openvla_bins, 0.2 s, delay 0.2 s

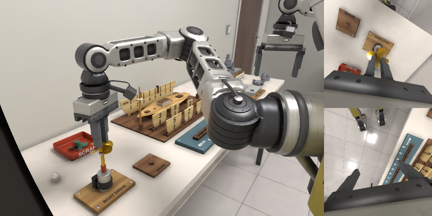R 374 -116 758, -1 93 38, -100 -5 7, 110. L -156 82 589, -1 93 37, -39 34 -86, 15. Base. Camera 1265, 1 -93 -38

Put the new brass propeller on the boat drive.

128 128 128 128 128 128 255 128 129 128 128 128 128 16 128 128 128
